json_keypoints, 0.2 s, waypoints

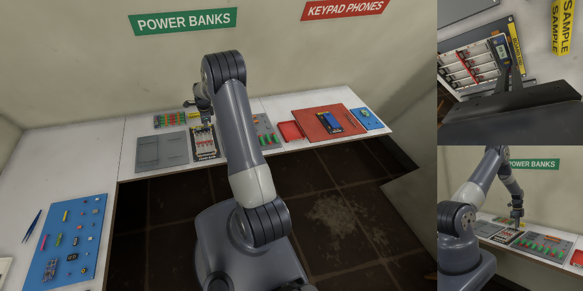R 605 11 828, 0 -1 -100, 99 -11 0, 9. Base. Camera 9 132 1525, 53 -17 -83, -31 -95 0
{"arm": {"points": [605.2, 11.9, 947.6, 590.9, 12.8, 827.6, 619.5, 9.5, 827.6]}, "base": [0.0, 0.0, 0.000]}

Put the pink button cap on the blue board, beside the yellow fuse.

{"arm": {"points": [606.0, 13.4, 945.4, 595.5, 14.1, 825.4, 615.4, 11.9, 825.4]}, "base": [-0.2, -0.4, 0.000]}
